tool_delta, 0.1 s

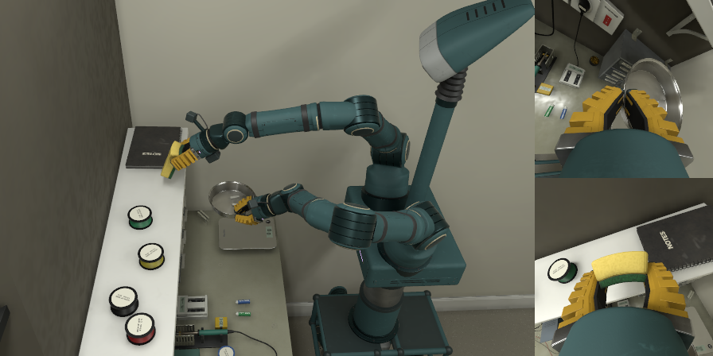R -206 933 1192, -82 57 3, 8 6 100, 49. L -30 1125 1165, -81 55 20, -11 -48 87, 1. Camera 1508, 3 64 77, 100 -5 0

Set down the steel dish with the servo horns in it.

R501500500501500496497 L455475513500501499499
